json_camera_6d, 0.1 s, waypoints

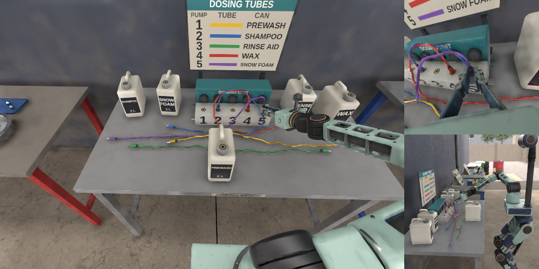R 294 -114 868, -30 -32 90, 94 -25 23, 13. Base. Camera 1450, 0 -66 -75
{"arm": {"position": [0.294, -0.114, 0.868], "rotation": [-0.153, -0.915, -0.374, 0.940, -0.251, 0.229], "gripper": 0.013}, "base": [0.000, 0.000, 0.000]}

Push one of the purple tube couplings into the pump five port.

{"arm": {"position": [0.294, -0.112, 0.870], "rotation": [-0.166, -0.922, -0.350, 0.941, -0.255, 0.223], "gripper": 0.000}, "base": [0.000, 0.000, 0.000]}
